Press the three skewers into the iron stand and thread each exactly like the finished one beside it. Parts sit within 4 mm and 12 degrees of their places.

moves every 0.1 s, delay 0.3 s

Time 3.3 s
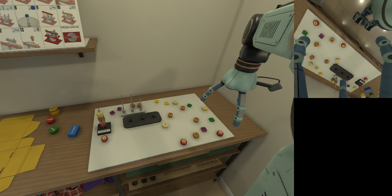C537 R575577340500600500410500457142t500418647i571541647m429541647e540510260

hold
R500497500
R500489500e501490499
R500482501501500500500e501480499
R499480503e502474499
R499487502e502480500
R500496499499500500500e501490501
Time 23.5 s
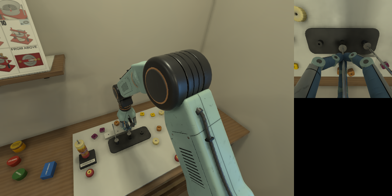C537 R475641367500600500400500507000t500492647i507504647m493504646e515529306

R500497500
hold
hold
R501505499
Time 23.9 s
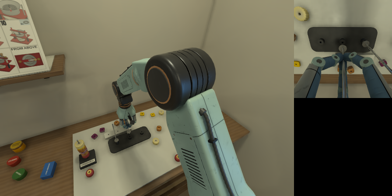C537 R475637367500600500400500507000t500492647i507504647m493504646e515528305

R502509498
R501509499i491494494m508497496
R500506500
R500505500
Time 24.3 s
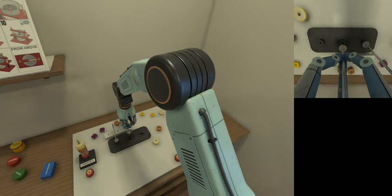C537 R475639366500600500400500507000t500492647i507504647m493504646e515529305

R500505499
hold
R500501500
hold
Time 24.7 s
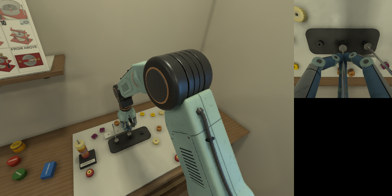C537 R475642366500600500400500507000t500492647i507504647m492504647e515530306

hold
R500507501t500507496i490493493m510496494
R500514502t500508496i489493493m511495494
R500515501i488493493
R500514500t500508496
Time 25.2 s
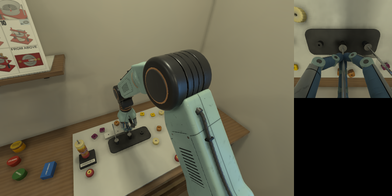C537 R475643367500600500400500507000t500492646i507504647m493504646e514530307

R500516500
R500515500i489494494m510493494
hold
R500512501
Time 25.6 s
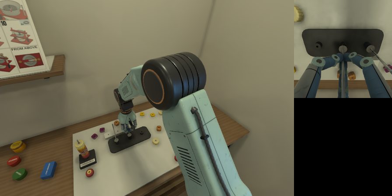C537 R475647367500600500400500507000t500492646i507504646m494504646e513532309

R500507501
R500502500
R500499500
R500497501
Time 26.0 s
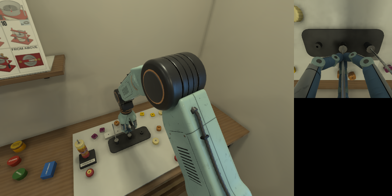C537 R475647367500600501400500507000t500492646i507504646m493504646e513531309

hold
hold
R500499500t500507497i491495495m508495496
R500500500t500502499i497498499m503498499
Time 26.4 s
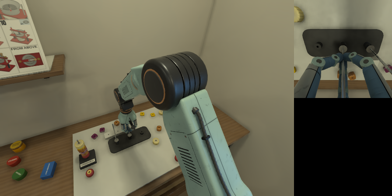C537 R475646367500600500400500507000t500492647i507504647m493504646e514531308

Rt500499500i501501500m499501500
R500499500t500497500i503502500m497502500
Rt500495499i504503499m496502499
R500496500t500489499i510506499m490505499
R500484500t500491500i508505500m492504500
R500470500
R500458499i502501500
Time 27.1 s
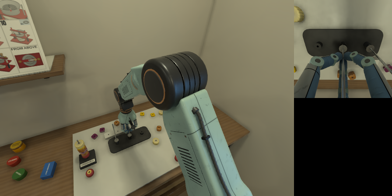C537 R475646367500600500400500507008t500488646i511506647m490506646e514531307

R500451499500501500500
R500454501500504500500
R499465503499508500500
R497481507499513500500
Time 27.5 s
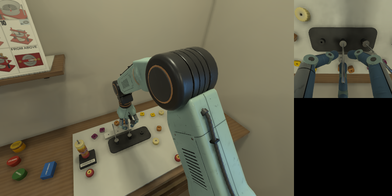C537 R475631367500600500400500507024t500480647i517510647m483510646e518525301

R496491511500518500500
R495497512500519500500
R495498512500519500500
R495499512500519500500
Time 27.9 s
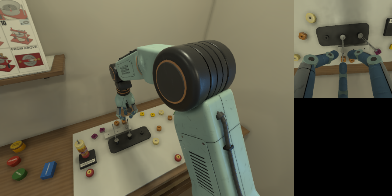C537 R474618369500600500402500522024t500480647i517510646m483510646e519525301

R495499513500519500500
R495500513500519500500
R496500512500519500500
R496500512500519500500
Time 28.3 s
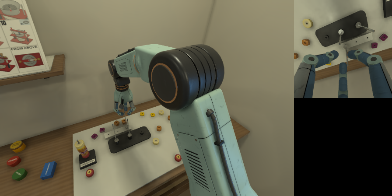C537 R472617374500600500413500550024t500480647i517510646m483510646e516528305

R495500512500518500500
R495500513500518500500
R495500513500519500500
R496500511500517500500
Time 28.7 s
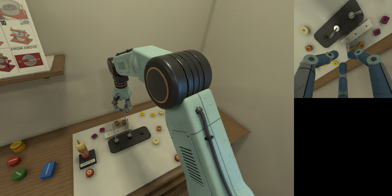C537 R470617380500600500431500573024t500480647i517510646m483510646e514532309

R497500508500513500500
R498500504
R499500501501502501500
R500500500
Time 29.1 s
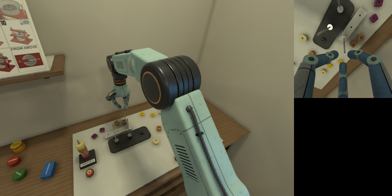C537 R468617385500600500453501588024t500480647i517510646m483510646e512535312

R501500500500500500500
R500500500
hold
hold
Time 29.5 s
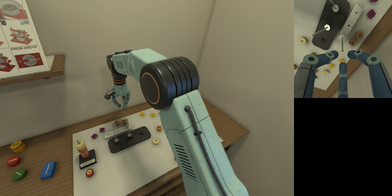C537 R468617386500600500456500590024t500480647i517510646m483510646e512535313

hold
R500508500
R500518500
R500531500
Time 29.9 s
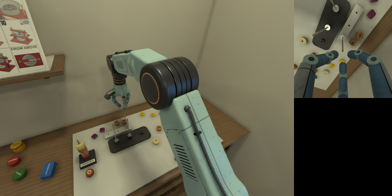C537 R468617386500600500456500590024t500480647i517510646m483510646e512535313

R500540500
R500544500
R500544500
R500535501
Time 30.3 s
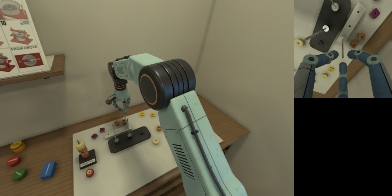C537 R468629386500600500456500590024t500480647i517510646m483510646e511538315

R500525500
R500516500
R500509500
R500504500
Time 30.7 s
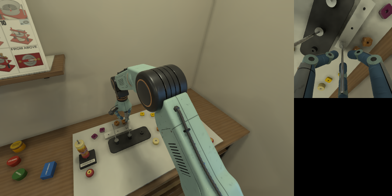C537 R468645386500600500456500590024t500480647i517510646m483510646e509543319

hold
hold
hold
Rt500512500i490494500m510494500
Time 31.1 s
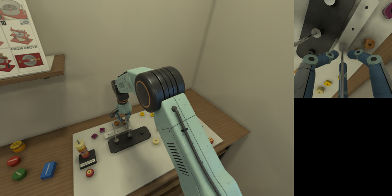C537 R468647386500600500456500590024t500480647i517510646m483510646e508544319

hold
Ri491495500
hold
hold
Rt500502499i496498499m503498499
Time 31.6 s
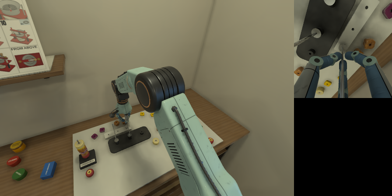C537 R468647386500600500456500590004t500491647i509505647m491505647e508544319

Rt500503499i495498499m504497499
Rt500504498i494497498m505497498
Rt500505498i493497498m506497498
Rt500505497i493497497m507497497
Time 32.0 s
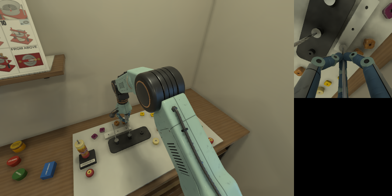C537 R468647386500600500456500590002t500491647i508504647m492504647e508544319

Rt500506497i493497496m508496496
hold
R500498500t500502499i496498498m504498498
R500485500t500505498i492495496m508496496
R503471499t500507497i489494494m511494494
R517467493t500508496
R532472487
